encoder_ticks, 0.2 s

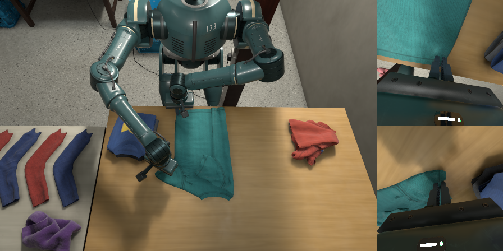R joints 99 16 -110 61 -74 79 -108, 585 -118 15, 1 0 -100, -51 -86 0, 6. L joints 110 2 -109 105 -74 68 -82, 335 -58 14, 0 0 -100, 3 -100 0, 6. Torso joints 256. Base. Camera 804 -35 859, -43 2 -90, 1 100 2
3176,2234,794,2741,1207,2949,819,6,3298,2075,802,3239,1204,2819,1109,6,256,0,0,2048

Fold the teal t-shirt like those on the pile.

3171,2230,795,2736,1207,2945,819,4,3296,2080,798,3245,1200,2816,1105,4,255,0,0,2048
